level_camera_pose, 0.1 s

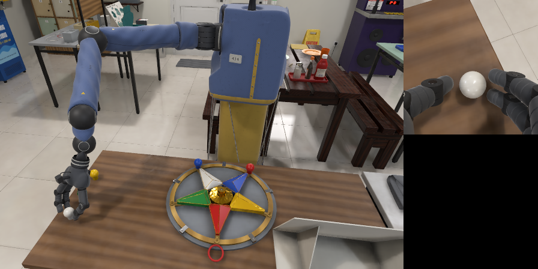R -481 792 636, -26 87 -41, -84 0 54, 47, tips 0 -36 176, 15 34 178, -15 35 178. Base. Camera 830, 1 57 82, 100 -1 0
R380698409474587459416500554047t500500500i500500500m500500500 B500500500

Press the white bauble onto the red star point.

Ri500501499
